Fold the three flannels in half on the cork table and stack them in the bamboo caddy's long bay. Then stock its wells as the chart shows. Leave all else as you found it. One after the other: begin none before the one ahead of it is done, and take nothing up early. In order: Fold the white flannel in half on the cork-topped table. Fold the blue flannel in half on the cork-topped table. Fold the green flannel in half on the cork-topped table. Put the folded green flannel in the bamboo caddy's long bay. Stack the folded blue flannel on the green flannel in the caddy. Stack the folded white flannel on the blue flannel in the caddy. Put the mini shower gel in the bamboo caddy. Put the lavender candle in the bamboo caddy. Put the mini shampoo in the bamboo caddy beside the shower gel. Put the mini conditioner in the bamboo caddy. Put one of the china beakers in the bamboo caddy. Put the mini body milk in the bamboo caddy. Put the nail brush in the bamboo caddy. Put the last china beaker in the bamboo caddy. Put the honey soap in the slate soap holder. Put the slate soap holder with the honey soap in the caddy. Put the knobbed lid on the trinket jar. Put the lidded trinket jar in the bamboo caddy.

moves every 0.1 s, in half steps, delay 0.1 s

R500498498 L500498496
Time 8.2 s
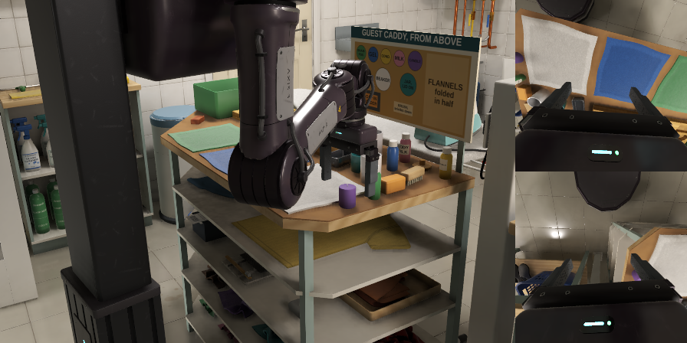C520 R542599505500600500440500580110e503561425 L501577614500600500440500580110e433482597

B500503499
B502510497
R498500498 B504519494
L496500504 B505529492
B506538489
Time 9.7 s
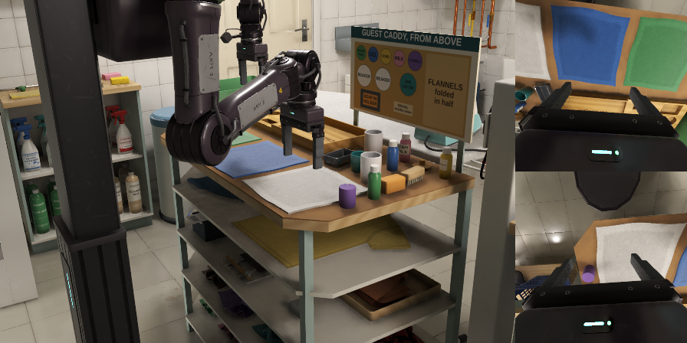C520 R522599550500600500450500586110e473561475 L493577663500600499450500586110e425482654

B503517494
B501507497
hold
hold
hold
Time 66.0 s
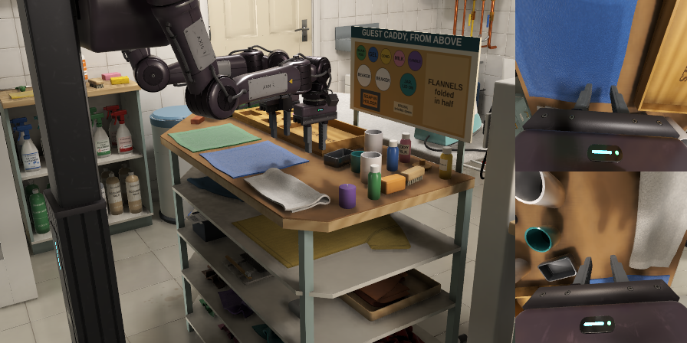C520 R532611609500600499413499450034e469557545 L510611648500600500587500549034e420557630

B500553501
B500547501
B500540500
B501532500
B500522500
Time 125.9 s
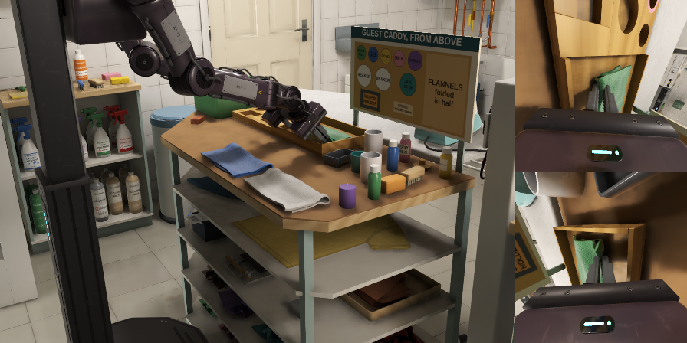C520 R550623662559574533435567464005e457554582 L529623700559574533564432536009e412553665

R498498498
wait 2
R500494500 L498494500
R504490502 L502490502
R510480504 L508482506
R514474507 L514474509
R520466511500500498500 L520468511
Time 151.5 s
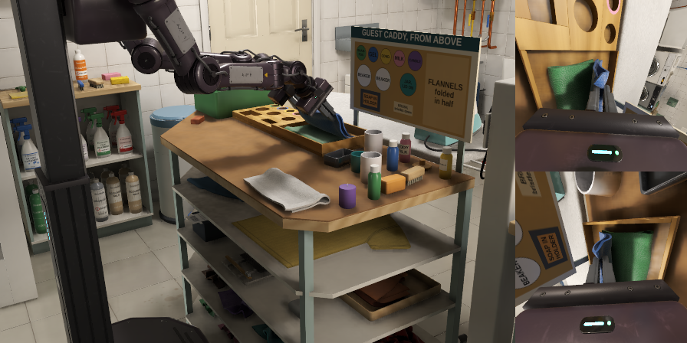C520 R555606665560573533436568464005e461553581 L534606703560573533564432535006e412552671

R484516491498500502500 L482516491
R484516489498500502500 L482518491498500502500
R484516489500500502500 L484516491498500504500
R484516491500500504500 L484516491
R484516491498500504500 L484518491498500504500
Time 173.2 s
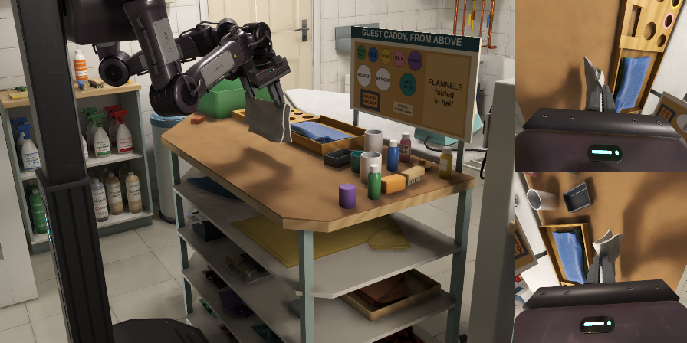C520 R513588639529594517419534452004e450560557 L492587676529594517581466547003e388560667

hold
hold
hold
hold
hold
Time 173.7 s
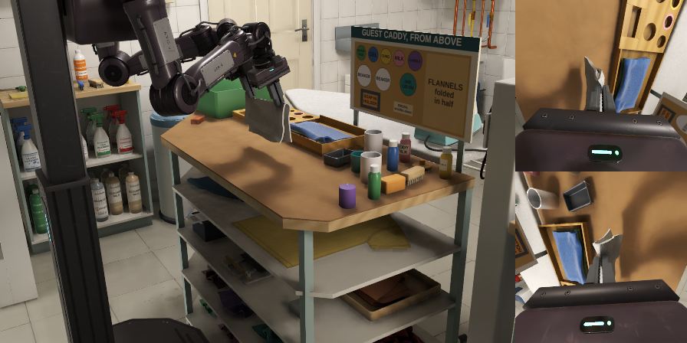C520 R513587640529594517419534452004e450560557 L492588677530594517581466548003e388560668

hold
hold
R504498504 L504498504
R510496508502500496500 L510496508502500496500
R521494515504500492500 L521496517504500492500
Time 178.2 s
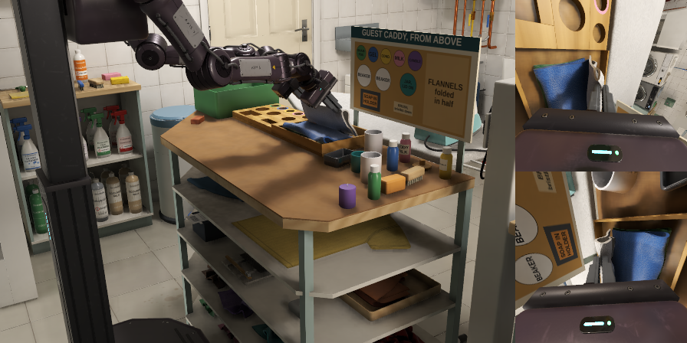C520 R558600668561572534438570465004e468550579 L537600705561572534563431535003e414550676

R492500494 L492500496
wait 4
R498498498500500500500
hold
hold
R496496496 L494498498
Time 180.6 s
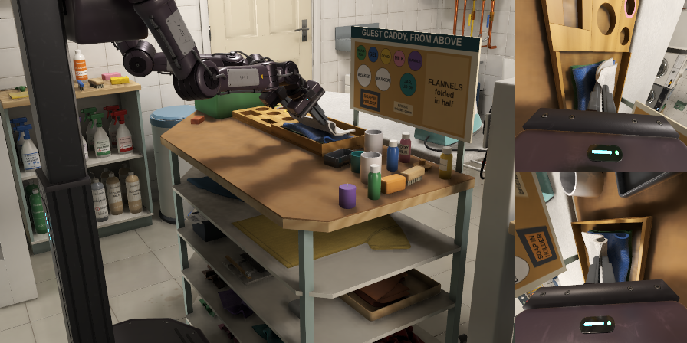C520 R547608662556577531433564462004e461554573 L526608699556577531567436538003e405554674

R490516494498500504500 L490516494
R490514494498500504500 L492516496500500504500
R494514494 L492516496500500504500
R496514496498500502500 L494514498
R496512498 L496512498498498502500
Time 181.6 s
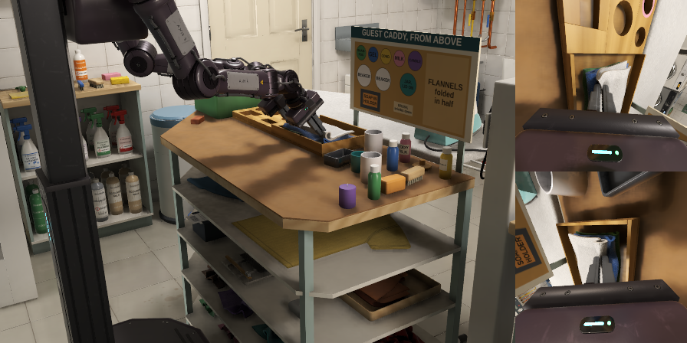C520 R545615661552580530431560461004e461554574 L524615698553580529569440539003e406554673

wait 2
L496498498
R498498496
R496498496 L494498498
R494498496
L494498498
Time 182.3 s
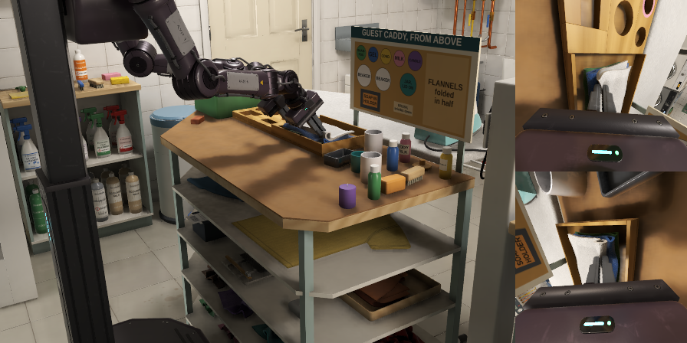C520 R545615660552580530431560461004e461555574 L524615698553580529569440539003e406554673

R496496498498500500514 L496498498500500500515
R498496498 L498496500
R502494500500500500520 L500494502500500500521
R504494500 L502492502
R502492502500500500517 L504494502500500500519e512498493
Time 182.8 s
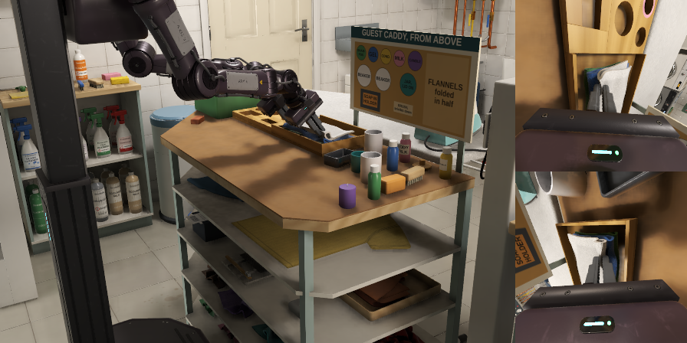C520 R545615660552580529430560460020e461554574 L524615698553580529569440539018e406554673

R500492500 L502492500
R498490498 L498492496
R494488496 L494488496
R488486493 L488486493
R484482491 L484480491
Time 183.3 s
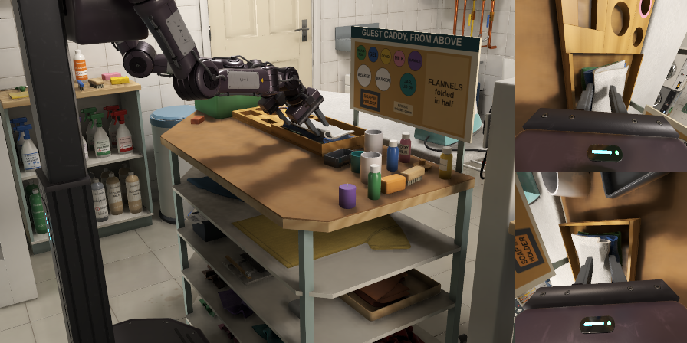C520 R545613660552580529430560460030e461555573 L524613698553580529569440539029e405555672

R480478489 L480476489
R477474487 L477472487
R475468485 L475468485
R475468485 L475468485
R479470487 L479470487
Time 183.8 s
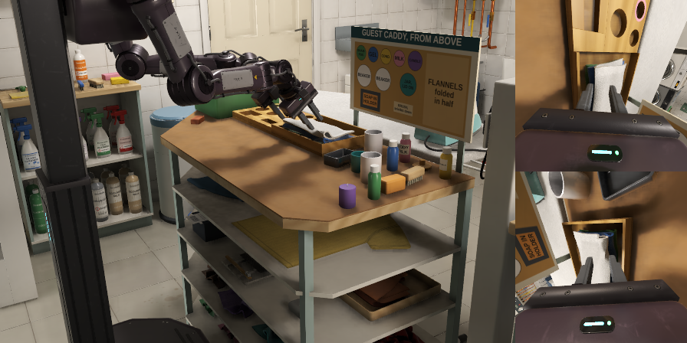C520 R539606657552580530431560460030e458557567 L518606695553580529569440539029e398557673

R482478491 L484480489
R490486494 L490488496
R496494496 L494494498
hold
hold
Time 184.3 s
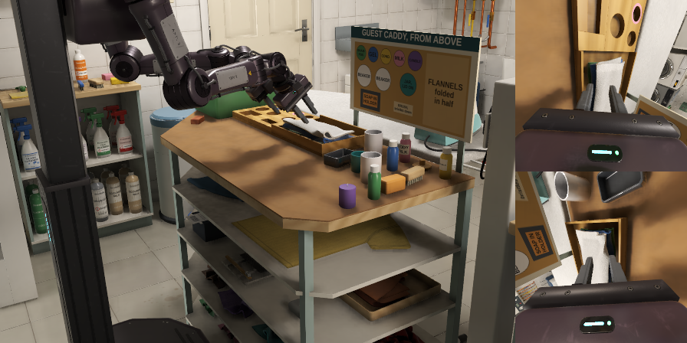C520 R536602655552580529430560460030e457558565 L515602693553580529569440539029e395557673

hold
hold
L498498498
L500498496
hold
hold
L498498500
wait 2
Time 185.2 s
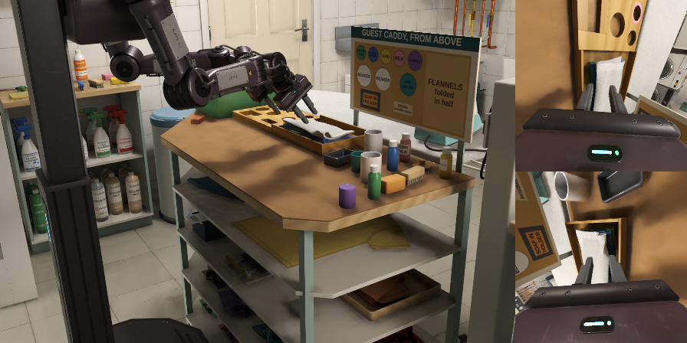C520 R536602655552580529430560460030e457558565 L516602693553580529569440539029e396557673

Re498504508
hold
Re502514504 L498496498e506514500
R498496500e506520502 Le506520500
R498496498e506522502 Le506524500
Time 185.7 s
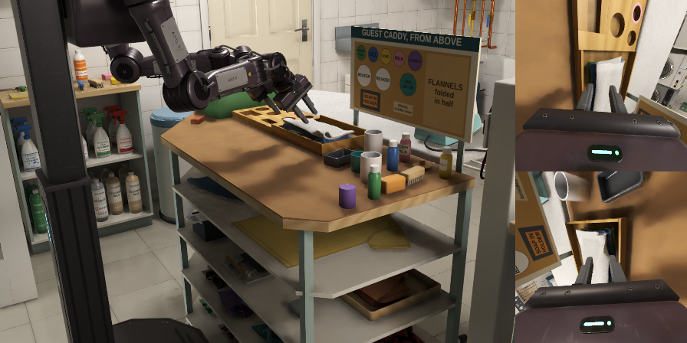C520 R536602655552580529430560460030e456559565 L515602693553580529569440539029e396559674

Re506524504 L498496500e508524502
Re508528504 Le508528502
Re510530504 Le508532502
Re510532504 Le510534502
Re510534504 Le512536503
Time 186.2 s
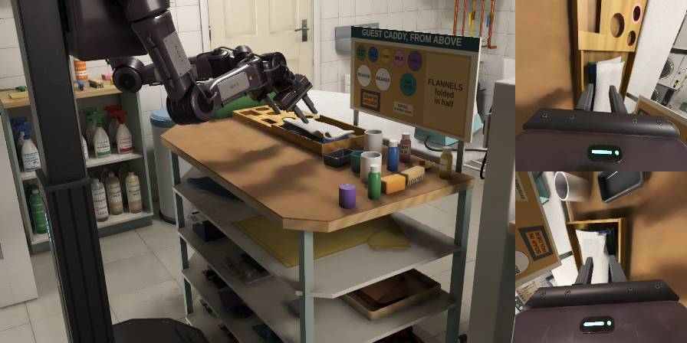C520 R536602655552580529430560460030e458569564 L515602693553580529569440539029e396568674

Re512536507 Le512536503
Re512536507 Le514536503
Re512536507 Le514536501
Re514534509 Le514536501
Re514534509 Le516536501
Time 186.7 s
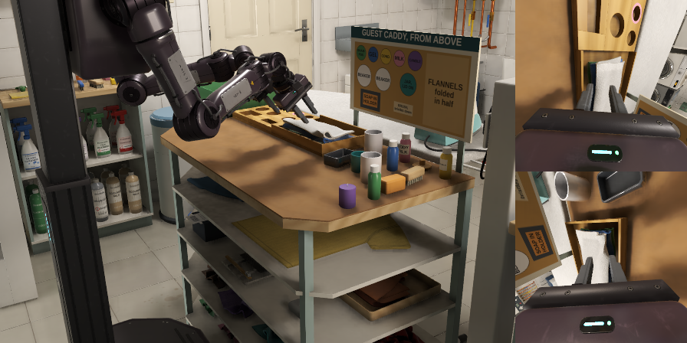C520 R536601655552580529430560460030e461579565 L515602693553580529569440539029e398579675

Re514534509 Le516536501
Re514534509 Le516536503
Re514534511 Le518534503
Re514532511 Le518534501
Re514532511 Le518534501
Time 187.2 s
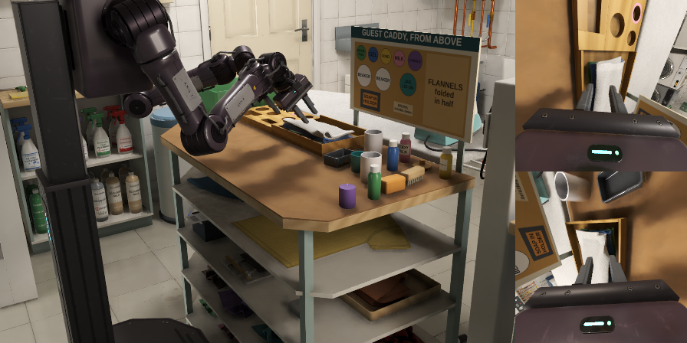C520 R536601655552580529430560460030e465588566 L515602693553580529569440539029e401589676

Re515532513 Le520534501
Re513528513 L498500500e518530501
R498498500e512522511 Le516524501
Re508516508 Le514518501
R498500498e506512508 L498500498e512512501
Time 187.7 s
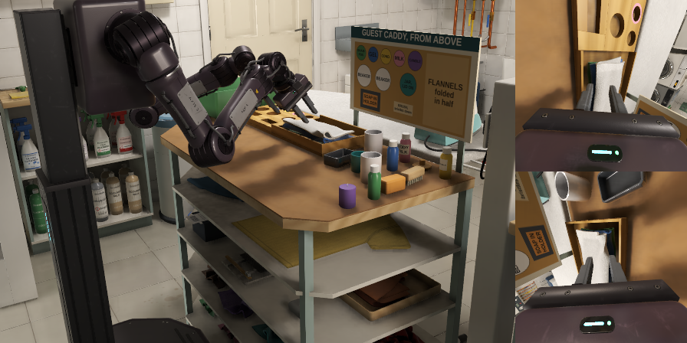C520 R536602655552580529430560460030e468596568 L515602693553580529569440539029e404597676

Re504510508 Le510510498
R498500500
hold
hold
hold
R500500498500500502500 L500502500498500504500
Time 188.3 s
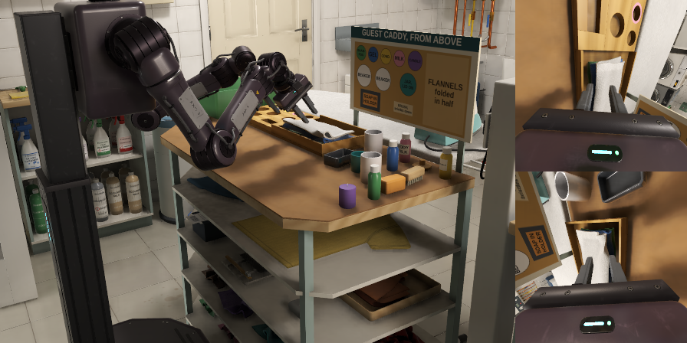C520 R536602656552580529430560460030e469597568 L515602693553580529569440539029e405598676

R504502498498500504494 L502502502498500506500
R510504500494502508500 L506504506493500512500
R516506503491500514488 L508508508491500516503
R520506503491500518500 L510510510489500520500
R520506501489500518482 L509510512487500523504
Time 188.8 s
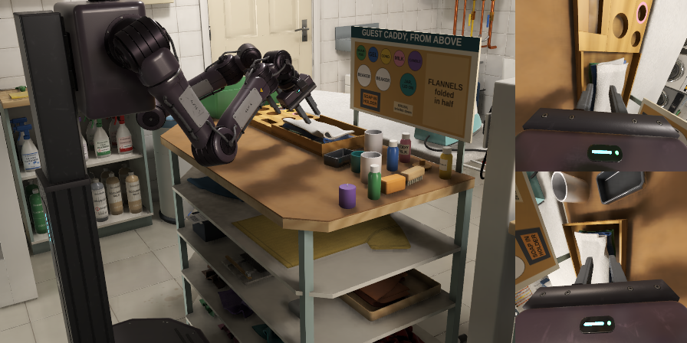C520 R539603656547584526427554458030e469596573 L517603694546585525574448542029e411597674

R522506501489500518500 L512508511485500525500
R522508501489500520496 L512508511487500525500
R522506501489500520500 L510508510487500523500
R522504501489500520494 L509508512487498523500
R518504501489500518500 L510506510487500521500
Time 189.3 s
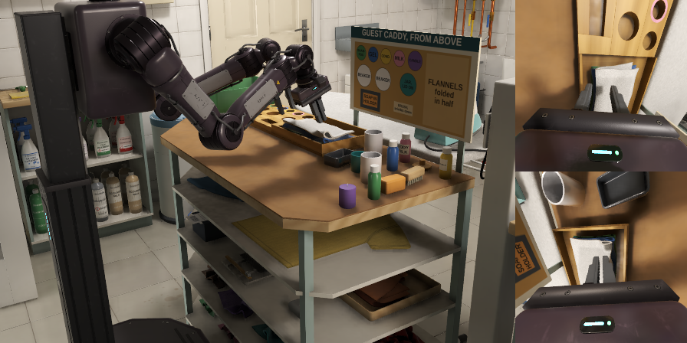C520 R546605657529595516418533454000e475587587 L521606698522597512584475547033e428586671

R514504501491500514500 L508504508489500518503
R510502500496500510500 L504502504493500512500
R504498498498500506500 L500500502496500508500
R500498498
hold
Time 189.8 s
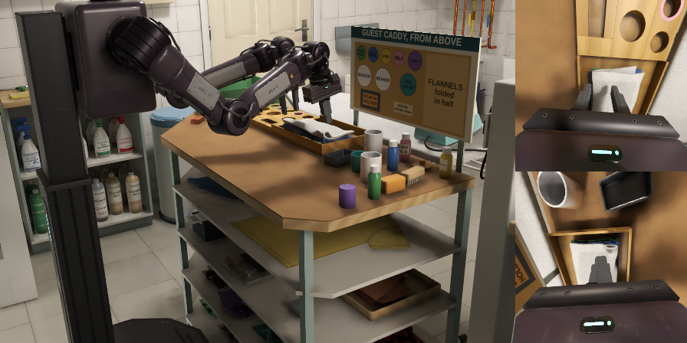C520 R550606657518598510415521452000e478582592 L523608700509599505587489549036e434580672

hold
hold
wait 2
R498498498 L498502498
L498504500500500502500
L498510500498500506500
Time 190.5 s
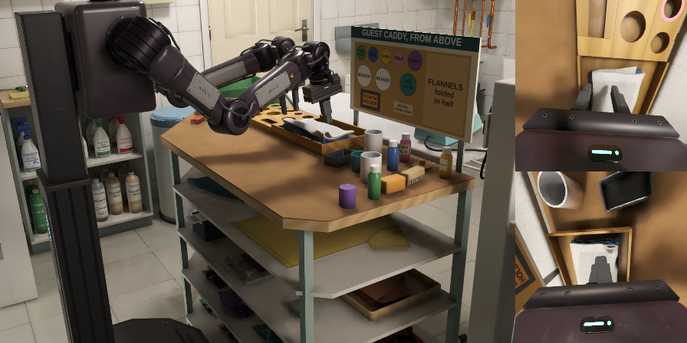C520 R550606657518598510415521452000e478582592 L523608700509599505587490549036e434580672

L498516500496500506500
L498520500496500506500
L498520500496500506500
L496518498498500506500
L496518498
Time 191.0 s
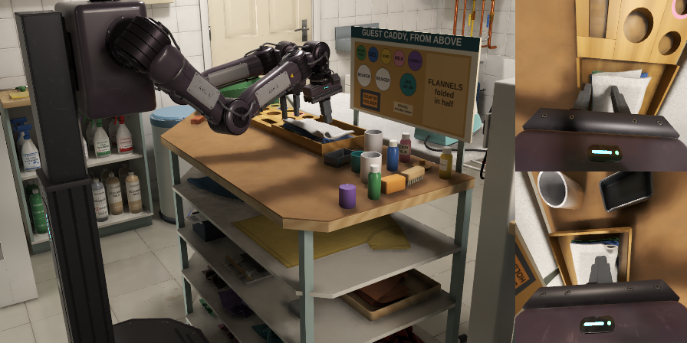C520 R550606657518598510415521452000e478582592 L523613700503600501587496549036e436577672

L496514498
L494510498
L492506498500500500497
L490504496500500500496
L488500495500500500509
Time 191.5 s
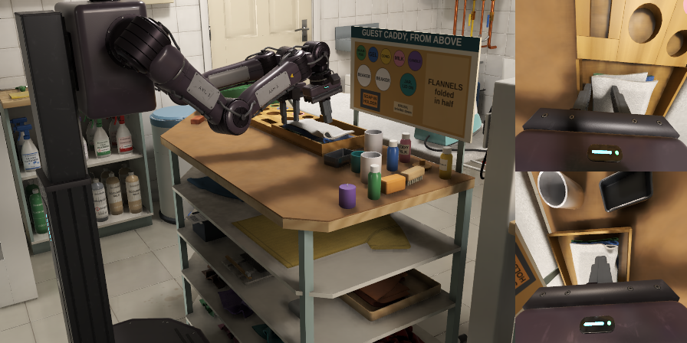C520 R550606657518598510415521452000e478582592 L522617700502600501587498549036e435579672

L488498495
L488498495
L488498495
L492496498
L494498498
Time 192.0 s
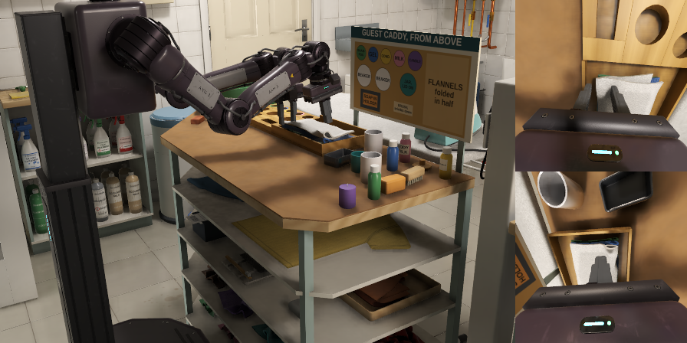C520 R550606657518598510415521452000e478582592 L520617699502600501587498549035e434581672

hold
hold
hold
L500496500
L502494502500500500495
L504492502500500498500
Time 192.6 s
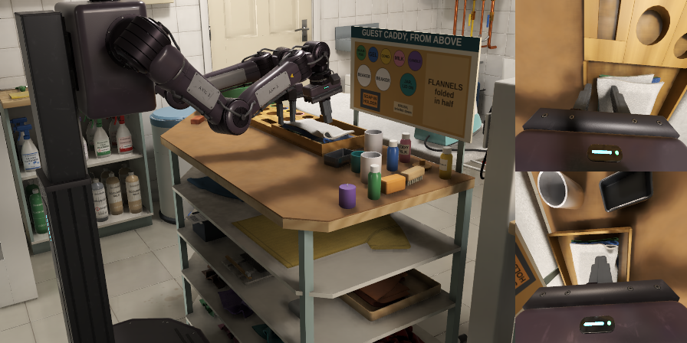C520 R550606657518598510415521452000e478582592 L520616699502600501587498549035e434580672

L508490504500500498490
L512488507502500498500
L514486507502500496494
L514488507502500496500
L514490507502500496492
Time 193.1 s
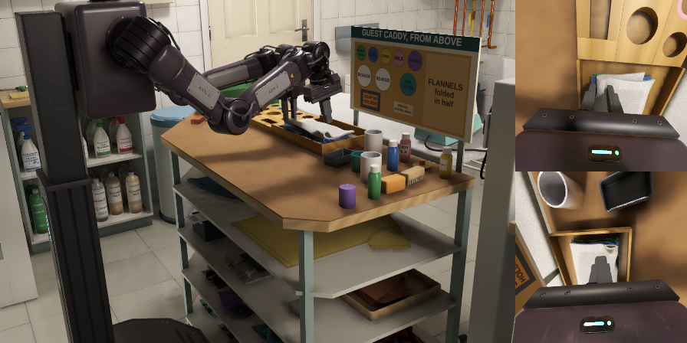C520 R550606657518598510415521452000e478582592 L523614701504600502587496549020e436578672

L516494507502500496500
L518498507502500494496
L520500507504500492500
L520502507504500494495
L518504509504500494500
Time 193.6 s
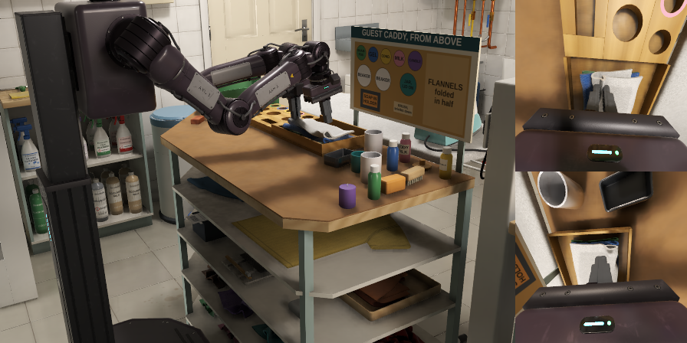C520 R550606657518598510415521452000e478582592 L529614703509600505587490549004e438574674

L514506507502500494500
L508510504502500496500
L504512502502500496500
L502514500
L498514498
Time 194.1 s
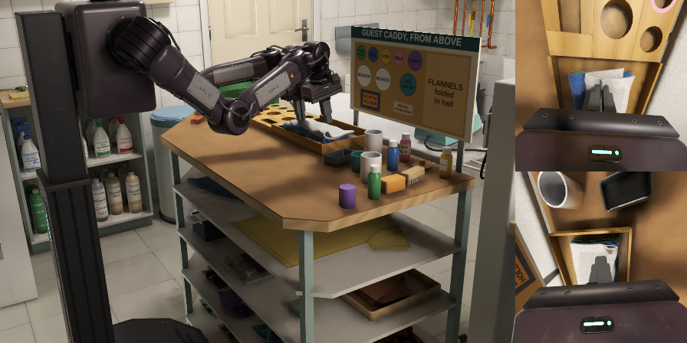C520 R550606657518598510415521452000e478582592 L532617705512599507586486549004e439573674

L496514498
L496514498
L494510498
L490508496
L486508493
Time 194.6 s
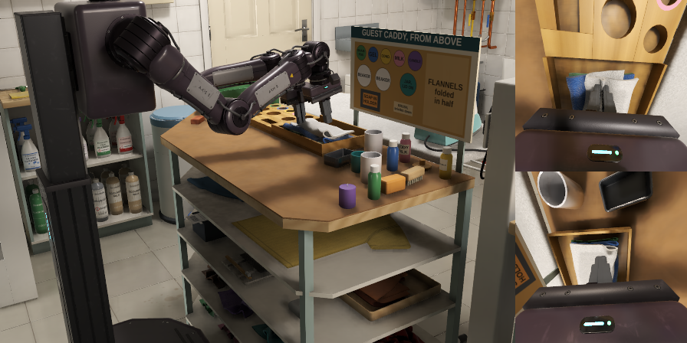C520 R550606657518598510415521452000e478582592 L532619705513599507586485549004e438574674

L484506493
L482504493
L482506493
L486506495
L488506497
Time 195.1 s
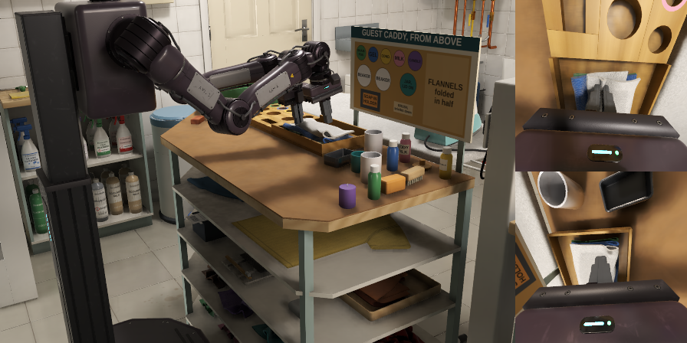C520 R550606657518598510415521452000e478582592 L530619704514599507586485549004e436578673

hold
hold
hold
L492502498
L492500498
L492498500500500500500
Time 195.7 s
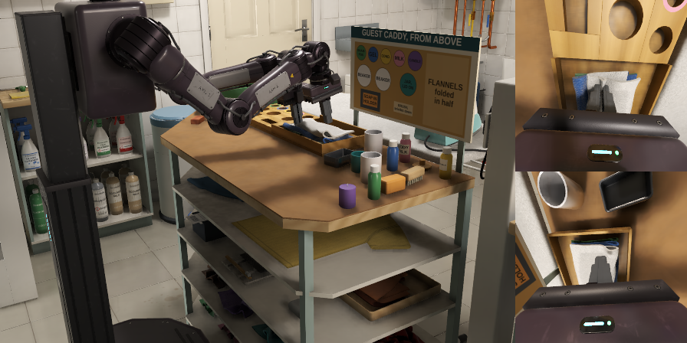C520 R550606657518598510415521452000e478582592 L530619703513599507586485549004e436578673

L494492500502500498500
L492488498502500496500
L492484498502500496500
L492482498504500494500
L490482498506500490500
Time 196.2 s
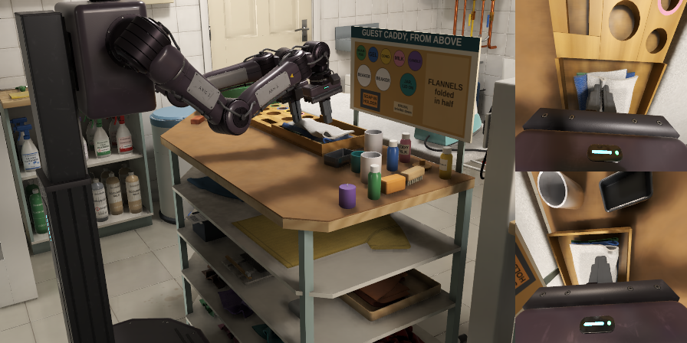C520 R550606657518598510415521452000e478582592 L529616703516598509586481548004e434580673

L490482496507500488500
L488480495507500488500
L488478495507500488500
L488480495507500488500
L490482496507500488500
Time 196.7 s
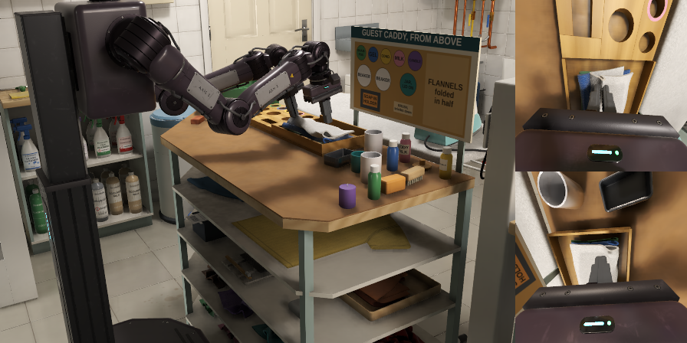C520 R550606657518598510415521452000e478582592 L526611702526595515583470547004e428586672

L490486496504500490500
L492488496504500494500
L494492498502500496500
L498496498
hold
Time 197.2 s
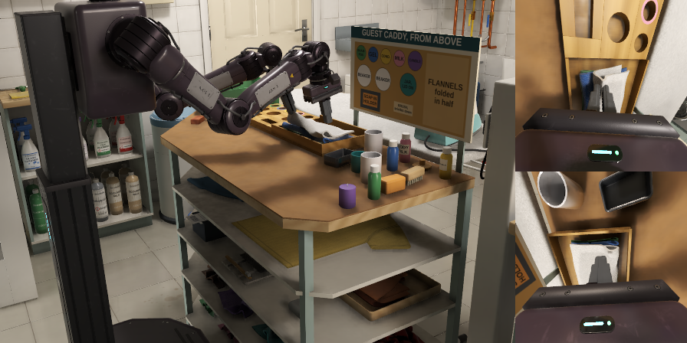C520 R550606657518598510415521452000e478582592 L525608702533593518581463546004e424589672

hold
L498498500502500498500
hold
hold
L496498498
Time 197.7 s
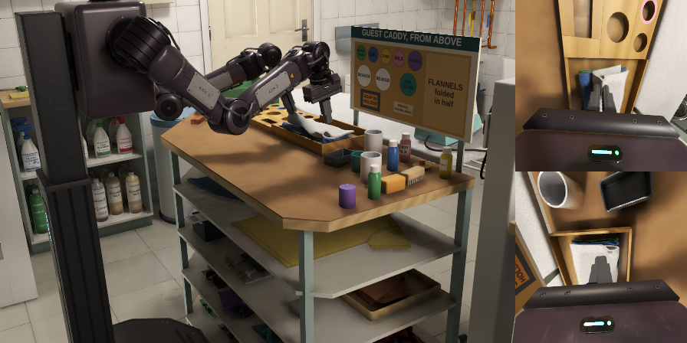C520 R550606657518598510415521452000e478582592 L525608702533593518581462545004e423589672

L496500498502500498500
L494500496502500494500
L490500496504500492500
L490500496506500490500
L488504495506500490500
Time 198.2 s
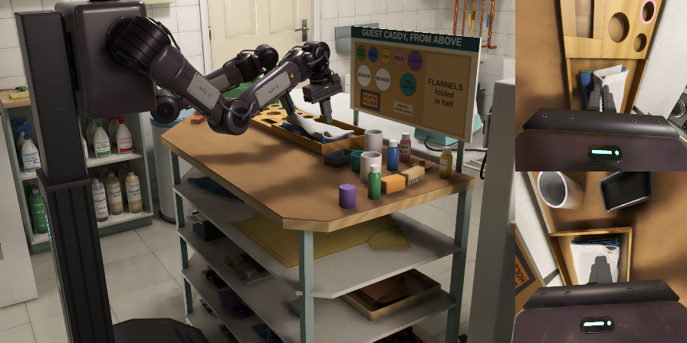C520 R550606657518598510415521452000e478582592 L523609701538590521579457544004e419592672

L488504495504500490500
L490502496504500490500
L490502496504500490500
L490500496504500492500
L492500496504500494500
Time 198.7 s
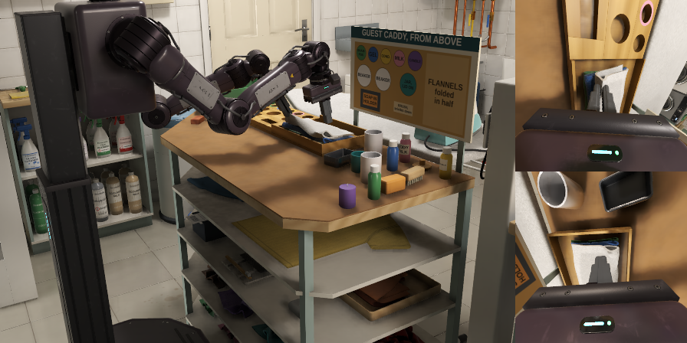C520 R550606657518598510415521452000e478582592 L521610700545586525575449542004e412596673

hold
hold
hold
hold
L498500498502500498500
L496500498
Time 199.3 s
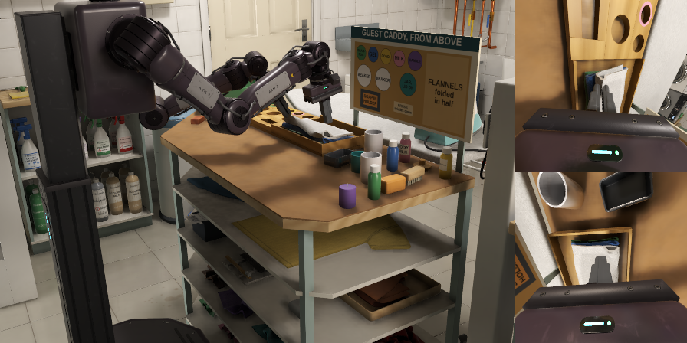C520 R550606657518598510415521452000e478582592 L521610700546585526574447541004e411597673

L494500498502500496500
L494502498502500494500
L494504498502500494500
L494504496504500494500
L492504494504500494500
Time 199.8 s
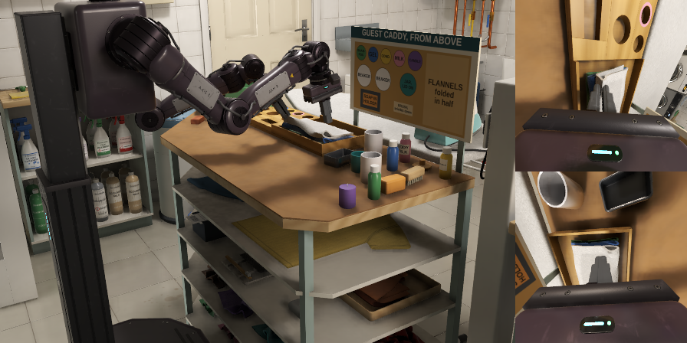C520 R550606657518598510415521452000e478582592 L519611699550582528572443540004e408598674

L492504496502500494500
L494504498502500494500
L494506496504500494500
L494504496504500494500
L494504498502500494500
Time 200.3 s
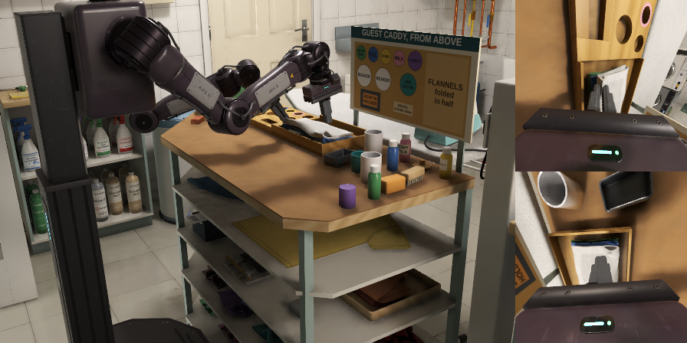C520 R550606657518598510415521452000e478582592 L518613698554579530569439539004e404599675

L496506498
L496506498502500498500
L496504498502500498500
L498502498502500496500
L498502498
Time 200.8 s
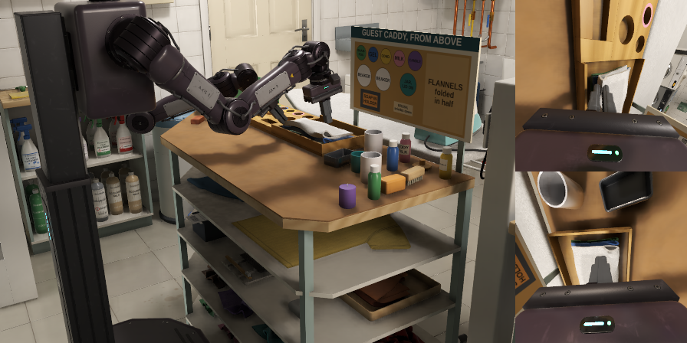C520 R550606657518598510415521452000e478581592 L518615698556577531567436538004e400600676

hold
hold
hold
R496496496500504500500
R492494492502508500510 L500496500500500500514
R485492485508514498508 L502494500
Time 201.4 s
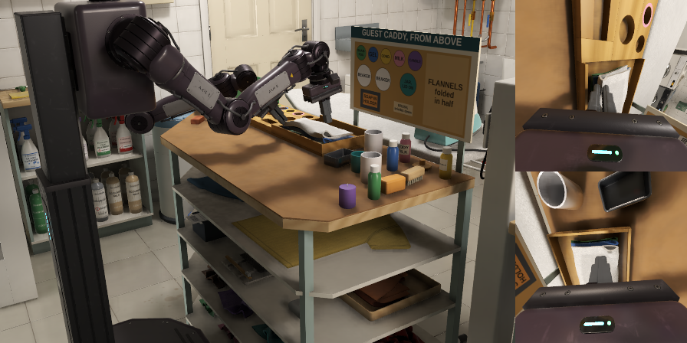C520 R549606657519598510414521454000e478582591 L518615698556577531567436538004e400600676

R479490479510520496512 L502494500500500500519
R475486473512526495500 L502494500
R473484471514530495513 L502494500500500498515
R471484471514530495500 L502492500
R471484473514530495518 L498492498
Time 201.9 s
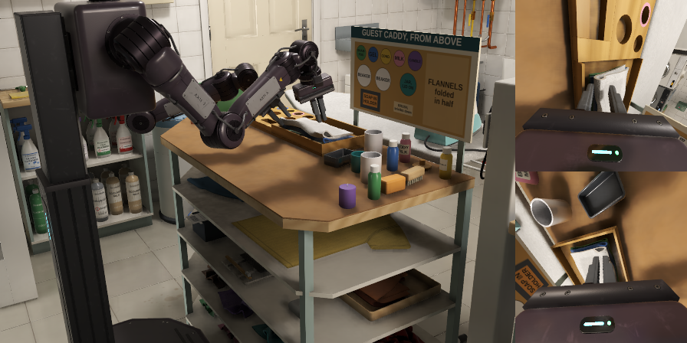C520 R544603651526595516407529477013e474589584 L518614699556577531567436538027e401600676

R473486471514530497500 L494490496
R473486471514530497506e500516462 L490486494
R471486473514528497500 L486482491
R473488475514528497504 L482482491
R477492477516528499500 L480478491
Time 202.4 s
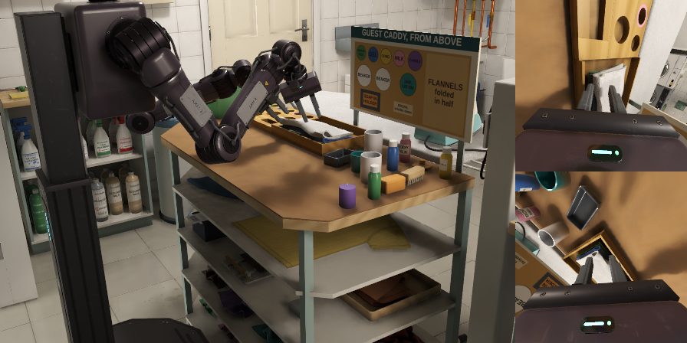C520 R535599643536591521407534511034e471595570 L516610697557576531567436538027e400600676

R481498479516526501504 L480474489
R483502481516524503500 L480472489
R485502483518522503504 L482472489
R487502483518522501500 L482472489
R487504483518524501504 L484476491
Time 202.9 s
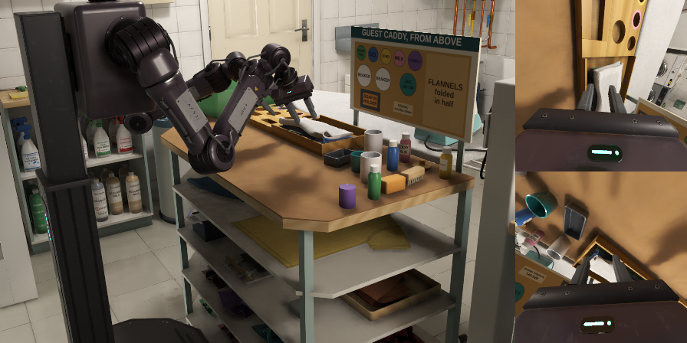C520 R531599638540587527412529538042e467599563 L511603695557576531567436538027e398600677

R485504483518524503500 L488484493
R485504483518524503504 L492490496
R487504483518524503500 L496494498
R487504483518522503504
R485502481518522501500
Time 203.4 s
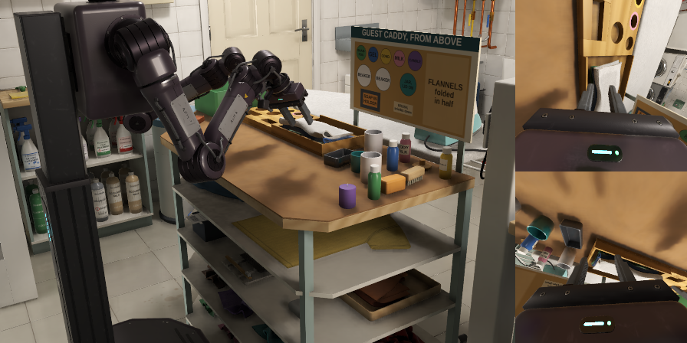C520 R528601633545583532423518561054e461602557 L510600694557576531567436538027e398600678

R485502481518524501504
R485502483518524503500
R485504483518524503504
R487504485516520501500
R491502488514518501500
